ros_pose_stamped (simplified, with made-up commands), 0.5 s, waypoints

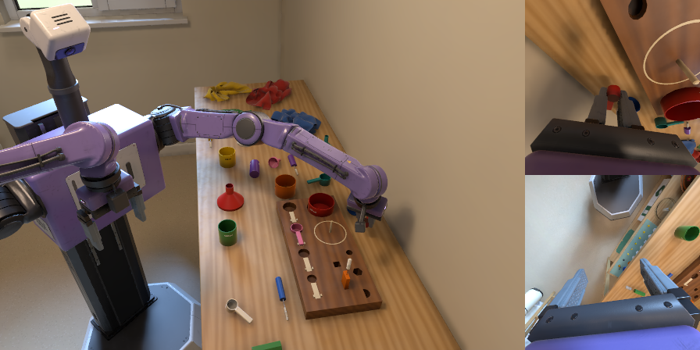R 343 -104 273, 0 0 -100, 0 100 0, 94. L 666 450 70, -4 38 -93, -99 -12 -1, 22. Base. Camera 930 -349 844, -50 61 -61, 78 63 0
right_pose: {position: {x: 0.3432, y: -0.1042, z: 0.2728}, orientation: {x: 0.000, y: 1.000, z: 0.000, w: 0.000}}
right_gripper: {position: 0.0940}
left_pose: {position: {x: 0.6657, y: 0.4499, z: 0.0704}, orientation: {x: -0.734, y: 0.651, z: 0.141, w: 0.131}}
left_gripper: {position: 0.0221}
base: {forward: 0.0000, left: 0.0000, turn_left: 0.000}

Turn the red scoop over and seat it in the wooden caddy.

right_pose: {position: {x: 0.3434, y: -0.1043, z: 0.2728}, orientation: {x: 0.000, y: 1.000, z: 0.000, w: 0.000}}
left_pose: {position: {x: 0.6652, y: 0.4501, z: 0.1008}, orientation: {x: -0.734, y: 0.651, z: 0.142, w: 0.130}}
left_gripper: {position: 0.0000}
